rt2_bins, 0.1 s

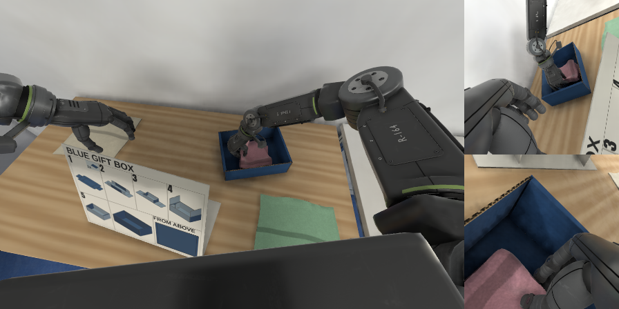R 502 -76 39, 1 -25 -97, -5 97 -25, 7, tips 16 22 105, 17 42 105, 3 42 106, -11 38 103, -23 70 92. L 381 229 332, 0 0 -100, -47 88 0, 55, tips 13 -5 104, 18 -73 105, 3 -73 105, -11 -74 102, -23 -74 92. Base. Head -6 57. Camera 123 -6 645, 53 -6 -84, -10 -99 0

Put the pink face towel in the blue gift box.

0 129 127 128 128 128 128 254 128 124 129 128 134 130 128 134 129 127 133 129 128 128 128 128 128 128 128 128 128 79 128 128 128 128 128 128 128 128 128 128 128 128 128 128 128 128 128 128 128 128
